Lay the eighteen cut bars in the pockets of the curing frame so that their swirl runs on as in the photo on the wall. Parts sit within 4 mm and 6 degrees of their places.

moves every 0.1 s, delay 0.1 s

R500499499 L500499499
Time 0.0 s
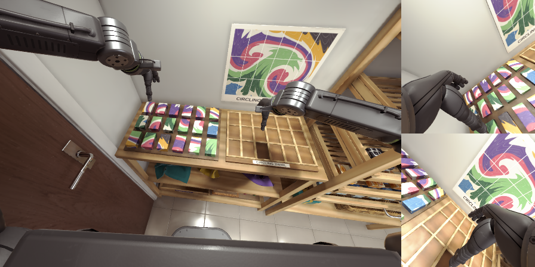C553 R561605350500600500503500600081t513490603i518589604m503590605r489590602l476588586e621555279 L464576355500600500497500400081t513510603i518411604m503411605r489410602l476412586e412503283

Lm500501500
Li498500500m500516499r500509501l500502501
Li496500500m500537488r500536496l502520506
Li496500500m501547468r502554473l505545497
L499500498i497500500m502535463r502544457l506551473
Lr502520462l503532461
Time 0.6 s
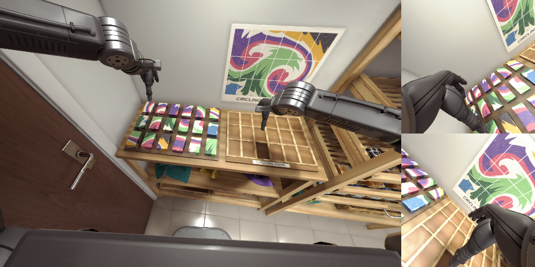C553 R562605350500600500503500600081t513490603i518589604m503590605r489590602l476588586e621555279 L464576355500600500497500400065t513510603i514411604m504455584r490457588l479446589e412503283

Ll502510471
Lm500501494l500500486
Lr500499496
R494502491497498503500 Lm500500497r500500498l500500498
R487506479491494508500 Lr500500498l500500499
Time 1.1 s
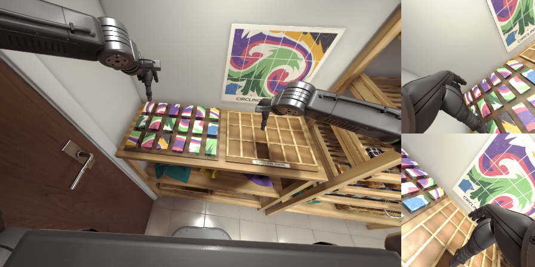C553 R562605350500600500503500600081t513490603i518589604m503590605r489590602l476588586e621555279 L464576355500600500497500400061t513511603i513411604m505464563r491466557l482467551e412503283

R479509463484490513500 Lr500500499
R474511448477487517500
R473511435472486519500
R475510426468486519500
R480511419466488518500
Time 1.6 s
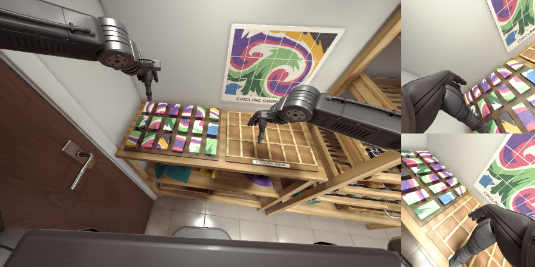C553 R553609332484595474487524596081t513490603i518589604m503590605r489590602l476588586e623556276 L464576355500600500497500400061t513511603i513411604m505464563r491466556l482467551e412503283

R486513416465490515500e509504481
R492521415465493511500e509505481
R497531418467495507500
R501545424471498504500
R504558433477500500500
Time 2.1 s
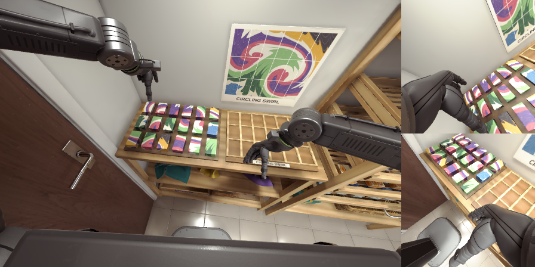C553 R549616300476571434471560575081t513490603i518589604m503590605r489590602l476588586e627558268 L464576355500600500497500400061t513511603i513411604m505464563r491466556l482467551e412503283

R505569443483502498500
R505576451489502496500
R504581458494502495500
R504583462497501494500e489532504
R504584464500500493500e486534506
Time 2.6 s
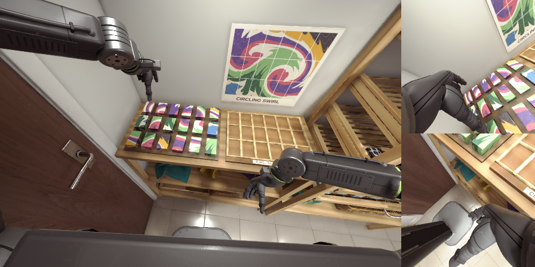C553 R551643279476557422475574562081t513490603i518589604m503590605r489590602l476588586e627567264 L464576355500600500497500400061t513511603i513411604m505464563r491466556l482467551e412503283

R504585466502499493500e483536507
R504585466504497493500
R504585466505496493500
R505584465506493493500
R506583464507491493500
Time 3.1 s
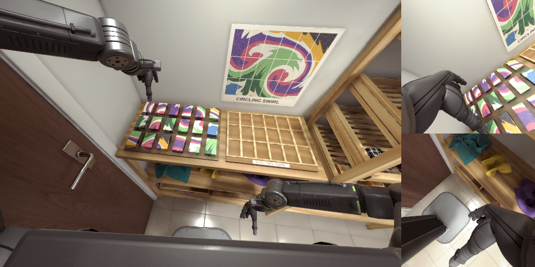C553 R553677267483561422480575563081t513490603i518589604m503590605r489590602l476588586e621582266 L464576355500600500497500400061t513511603i513411604m505464563r491466556l482467551e412503284

R507582463508488493500e468547496
R507582462509486492500
R507581461510483492500
R506581460511480492500
R505580461513477493500
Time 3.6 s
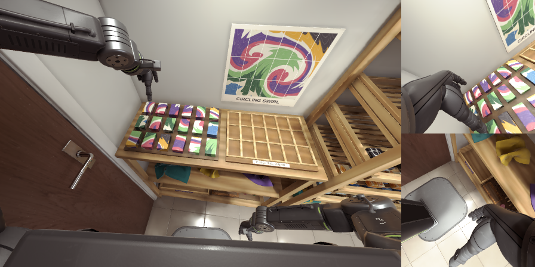C553 R557710253502569428475571566081t513490603i518589604m503590605r489590602l476588586e608600264 L464576355500600500497500400061t513511603i513411604m505464563r491466556l482467551e412503284

R504579462514475493500
R503572465514475494500
R502562469512477494500
R501545477509483495500
R500526486506490497500
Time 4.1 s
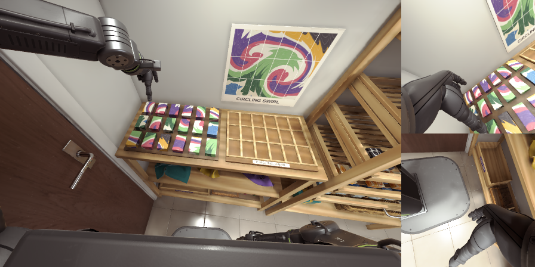C553 R559738240528578445459562567081t513490603i518589604m503590605r489590602l476588586e587619252 L464576355500600500497500400061t513511603i513411604m505464563r491466556l482467551e412503284

hold
hold
R501501500
hold
hold
B501499496
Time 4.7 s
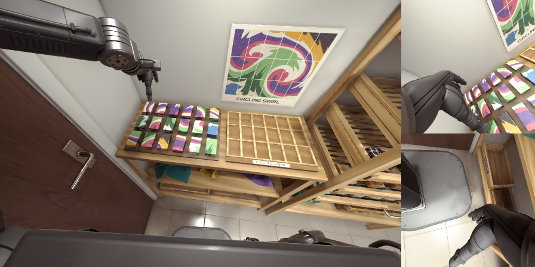C553 R560743238533580450456560567081t513490603i518589604m503590605r489590602l476588586e579623246 L464576355500600500497500400061t513511603i513411604m505464563r491466556l482467551e412503284

B504497486
B508495471
B512492456
B515490444
B517488435
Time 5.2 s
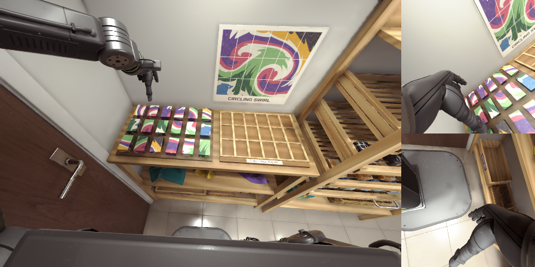C553 R560743239533580450456560567081t513490603i518589604m503590605r489590602l476588586e580623247 L464576356500600500497500400061t513511603i513411604m505464563r491466556l482467551e413503285

B519486428
B520485423
B520485422
B519486424
B518487430
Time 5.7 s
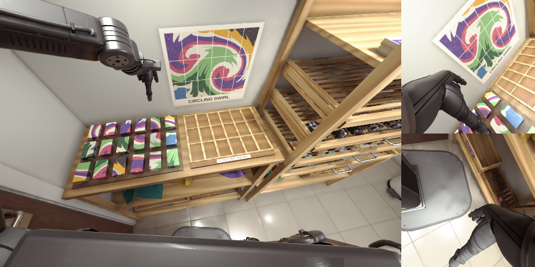C553 R560743238533580450456560567081t513490603i518589604m503590605r489590602l476588586e579623246 L464576355500600500497500400061t513511603i513411604m505464563r491466556l482467551e412503284

B517488438
B514490449
B510493461
B506496476
B503499490
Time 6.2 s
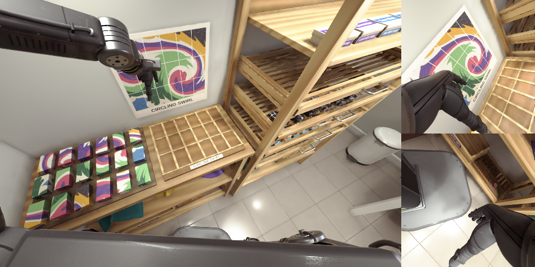C553 R559743238533580449456560567081t513490603i518589604m503590605r489590602l476588586e578623245 L464576355500600500497500400061t513511603i513411604m505464563r491466556l482467551e412503283

hold
hold
hold
hold
hold
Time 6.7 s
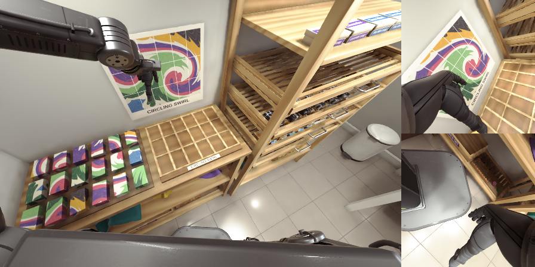C553 R560743238533580450456560567081t513490603i518589604m503590605r489590602l476588586e580623247 L464576355500600500497500400061t513511603i513411604m505464563r491466556l482467551e413503284

hold
hold
L497500498500501500500
L485506495500505500500t500494501i500505501e479515495
L469513490500510501500t500489501i500511501e457533488
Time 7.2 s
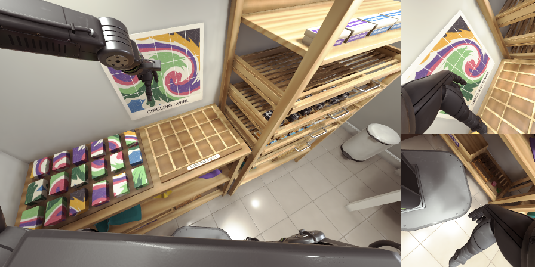C553 R560743238533580450456560567081t513490603i518589604m503590605r489590602l476588586e579623246 L464576355500600500497500400061t513511603i513411604m505464563r491466556l482467551e412503284

L450522485500517500500t500488501i500513501e433559475
L434528482500524498500t500488500i500512500e423580461
L423533479499530495500t500490501i500510501m500500499r500500499l501500499e426593448
L417535478497534493500t500498500i500502500e441591444
L414536478497537492500t500495500i500504500e459577447
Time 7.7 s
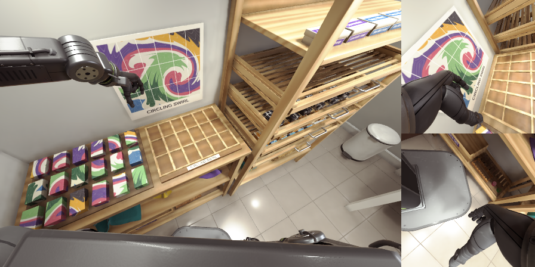C553 R560743238533580450456560567081t513490603i518589604m503590605r489590602l476588586e579623246 L446584350502600499474499403036t513494605i513428605m505464562r491466556l482467550e390524274

L413536477497539493500t501483498i501516498m500500498r500500498l500500499e476554459
L414536477499540496500t500501500i500499500m500500501r500500501l500500501e486535471
L416535477501539499500t500504500m500500501r500500501l500500501e494520484
L418535476505537502500
L418535476509533505500
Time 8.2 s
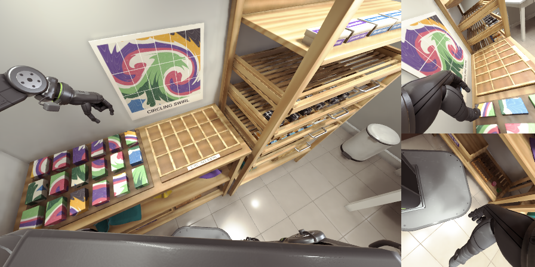C553 R560743238533580450456560567081t513490603i518589604m503590605r489590602l476588586e579623247 L414599342507599492431499428029t513489605i513432606m505464562r492466556l482467550e379546258

L419535475513525508500
L419535474517517511500
L419536473519509512500
L418536473521505513500
L419537473520502512500
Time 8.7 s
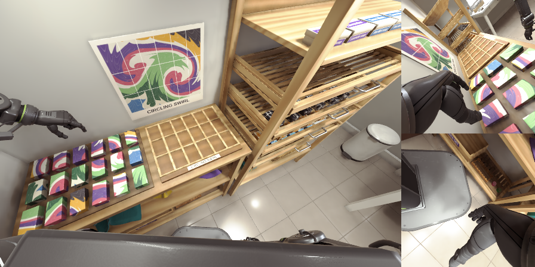C553 R560743238533580450456560567081t513490603i518589604m503590605r489590602l476588586e580623246 L382612332498600508412502453034t513492605i513429606m505464562r492466556l482467550e378551251

L422537475517501511500
L440535481512500508500
L460531488508500506500
L477528493
L486527496
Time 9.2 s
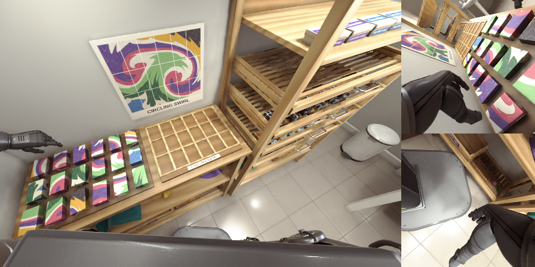C553 R560743239533580450456560567081t513490603i518589604m503590605r489590602l476588586e580623247 L354626324487595528411501454034t513492605i513429606m505464562r492466556l482467550e378553250

L489528497501500502500
L492533497
L495536497501500501500
L497529496
hold
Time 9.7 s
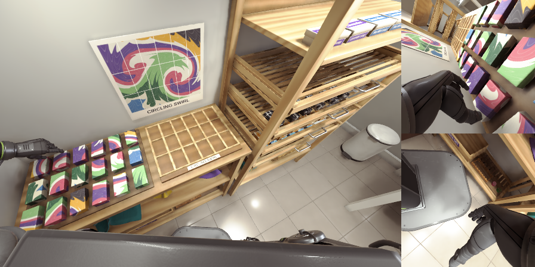C553 R560743238533580450456560567081t513490603i518589604m503590605r489590602l476588586e580623247 L349638324485594530411500455034t513492605i513429606m505464562r492466556l482467550e380560257

hold
hold
hold
hold
hold
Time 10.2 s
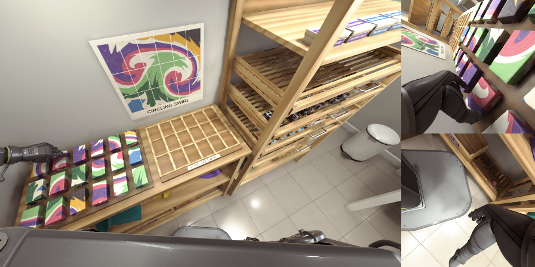C553 R560743238533580450456560567081t513490603i518589604m503590605r489590602l476588586e580623247 L349643323484594530411500455034t513492605i513429606m505464562r492466556l482467550e381564258

hold
L502498498
hold
hold
L502498498
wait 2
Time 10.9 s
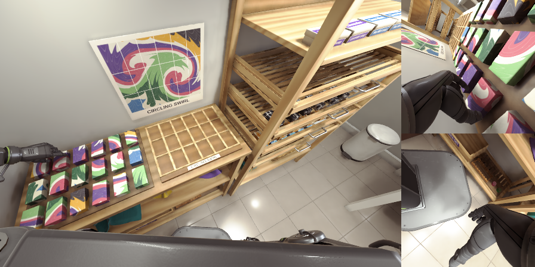C553 R560743238533580450456560567081t513490603i518589604m503590605r489590602l476588586e580623247 L349642323484594530411500455034t513492605i513429606m505464562r492466556l482467550e381564258

hold
L501500499t500501500
L502505499t500505500i500496500
L503512500
L503517500
L502518499
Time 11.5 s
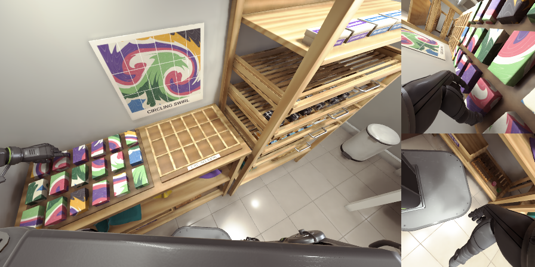C553 R560743238533580450456560567081t513490603i518589604m503590605r489590602l476588586e580623247 L349644323485594531411500455039t513496605i513426606m505464562r492466556l482467550e381565258

L502514499
hold
L501502499
hold
hold
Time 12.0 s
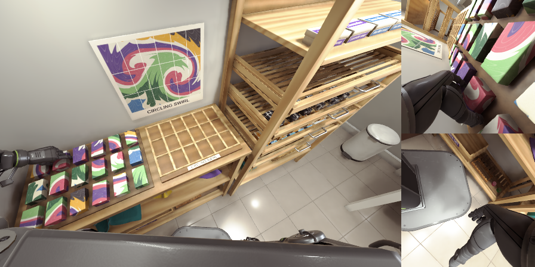C553 R560743238533580450456560567081t513490603i518589604m503590605r489590602l476588586e580623247 L350649323485594531411500455041t513497605i513425606m505464562r492466556l482467550e383569260

hold
Lt500496500i500504500
hold
Lt500496500i500504500
Lt500497500i500504500
Lt500497500i500504500
Lt500497500i500505500
Lt500501500i500501500
Lt500495500i500506500m500500499r500500499l500500499
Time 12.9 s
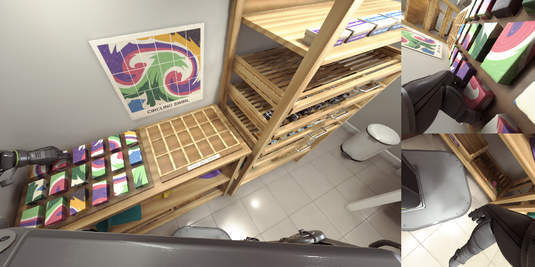C553 R560743238533580450456560567081t513490603i518589604m503590605r489590602l476588586e580623247 L350649323484594530411500455033t513493605i513431606m505464562r492466556l482467550e383570260

Lt501488499i501511499m500500497r500500497l500500498
Lt501484499i501514498l501500498
L501491499m500500497l501500498
L501475498t500483498i501516497m500500497r500500498l501499498
L510461503r500500498e487472476
L527453510m500500497r500500498l500500498
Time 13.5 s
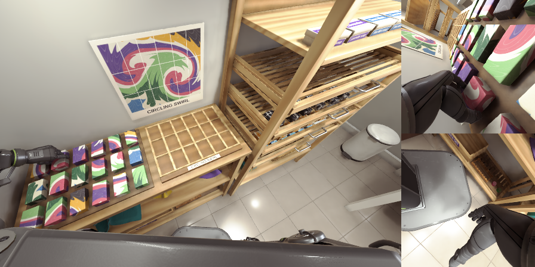C553 R560743238533580450456560567081t513490603i518589604m503590605r489590602l476588586e580623246 L350646323484594530411500455031t513491605i513433605m505463558r492466552l483467547e382568259

L548457519r500500498l500500498
L566470528
L579483533m500500498r500500498l500500498
L585493535
L587496536501501499500
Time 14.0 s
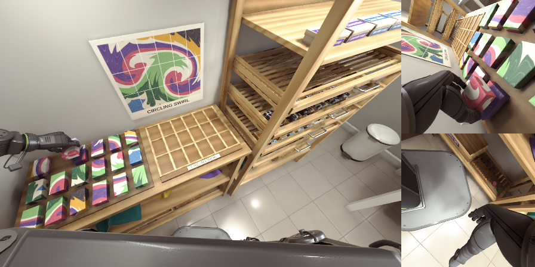C553 R560743239533580450456560567081t513490603i518589604m503590605r489590602l476588586e580623247 L369634332484594530411499454031t513491605i513433605m505463555r492467549l482467545e378556250

L587497536m500499499r500499499l500499499
L587497535
L587497536
L588498536e514519537
L587498536501501500500m500500499r500499499l500499499e518519542
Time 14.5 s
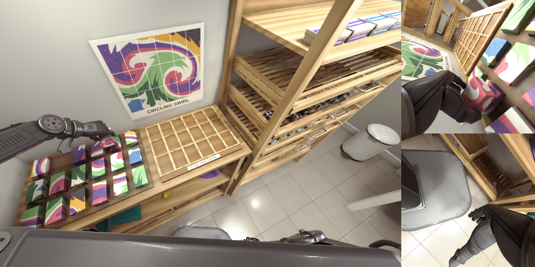C553 R560743238533580450456560567081t513490603i518589604m503590605r489590602l476588586e580623247 L402634347484594530411499455031t513491605i513433605m505462553r492466548l482466543e380561257

L587498536e523518548
L587497535
L587497535
L587497535
L582503533
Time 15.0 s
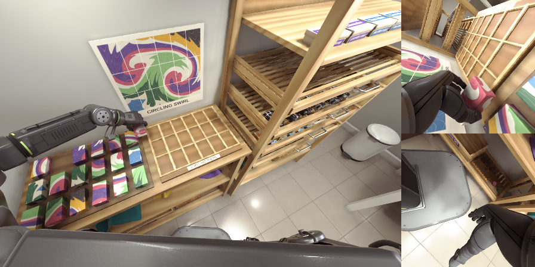C553 R560743238533580450456560567081t513490603i518589604m503590605r489590602l476588586e579623246 L435634361485594530410499456031t513491605i513433605m505463552r492465547l482465543e388569274

L573513530
L556525522
L535533513
L517531505
L505522500
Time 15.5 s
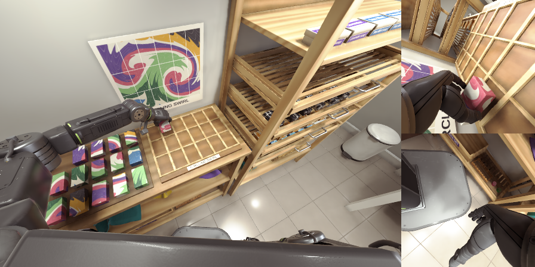C553 R560743238533580450456560567081t513490603i518589604m503590605r489590602l476588586e579623246 L458641371485594531410500456031t513491605i512433605m505463552r492465547l482465543e403577290

hold
L500504498500501500500
L500501499
hold
hold
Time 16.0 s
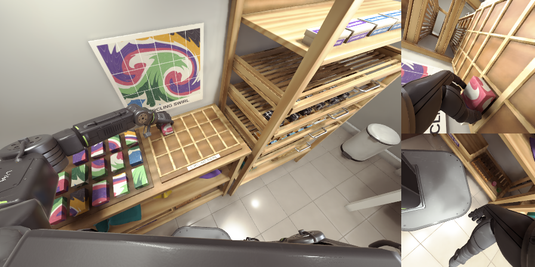C553 R560743238533580450456560567081t513490603i518589604m503590605r489590602l476588586e579623246 L459645372485594531410500457031t513491605i512433605m505463552r492465547l482465543e406580291

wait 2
L501499499499500499500
L501501499
L501503499
L500505499
L500506499
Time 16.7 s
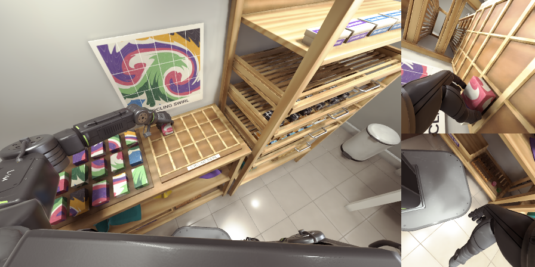C553 R560743238533580450456560567081t513490603i518589604m503590605r489590602l476588586e579623246 L459646372486594530410500457031t513491605i512433605m505463552r492465547l482465543e406580291

L500505499
hold
hold
hold
hold
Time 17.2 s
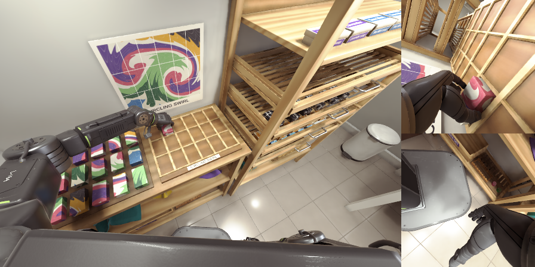C553 R560743238533580450456560567081t513490603i518589604m503590605r489590602l476588586e579623246 L459648372486594530410500457031t512491605i512433605m505463552r492465547l482465543e407581291

hold
L499500499
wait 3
Lt501488499i502512499r500499500
Lt500496500i500504500
Lt500501500i500499500r500501500
Lt500501500i500499500r500501500
L500498499t500502500i500498500
L498485498e494490501
L492470495499500500500
L474463488498499499500
